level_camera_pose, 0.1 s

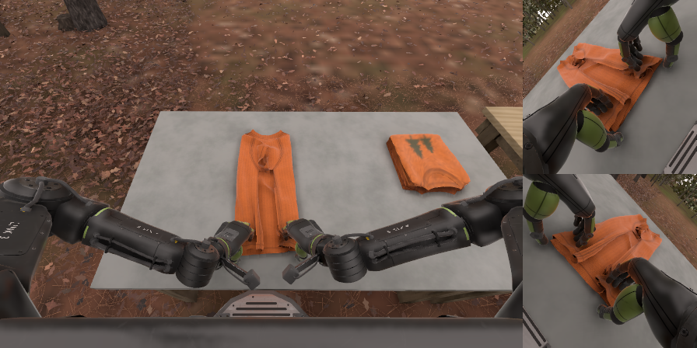R 88 630 196, -7 100 -3, -39 0 92, 43, tips 15 18 124, 21 76 125, 4 76 125, -13 76 122, -27 79 109. L -51 630 190, 5 100 -1, -41 1 -91, 49, tips 15 -15 124, 20 -79 126, 4 -78 125, -13 -79 122, -28 -81 110. Base. Head 0 55. Camera 648, 0 82 57, 100 0 0
R522658299493600497461500592043t500500500i500500500m500500500r500500500l500500500 L487658298505600499459501409049t500500500i500500500m500500500r500500500l500500500 B500500500 E500500

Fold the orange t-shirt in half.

R522658299494600496461501592037t501506500i500496500m500498500r500493500l500493500 L487659297505600497459500409041t500491499i500505499m500502500r500506500l500506500
